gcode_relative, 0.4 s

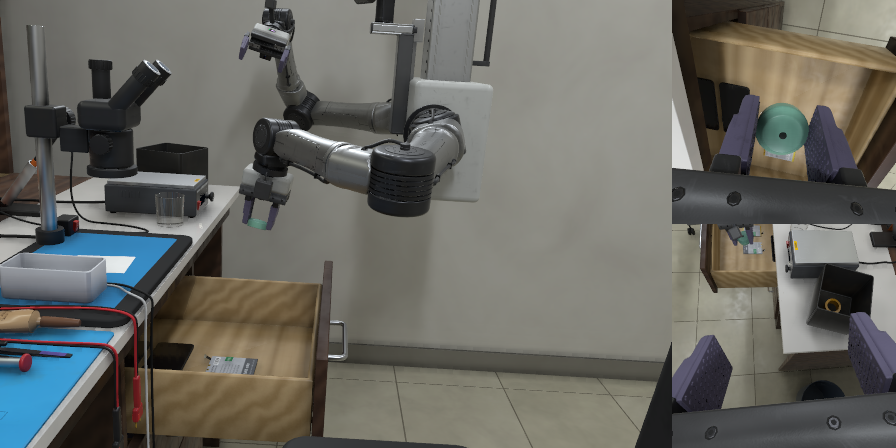R 462 -81 556, 13 81 -56, 97 2 25, 94. L 405 339 241, 18 -7 -98, -98 6 -19, 39. Base. Camera 259 1511 565, -1 -96 -27, -100 -1 6

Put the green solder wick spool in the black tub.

T2 G91 G1 X45.7 Y-42.0 Z76.6 A5.6 B-5.0 C-3.9 S27.9
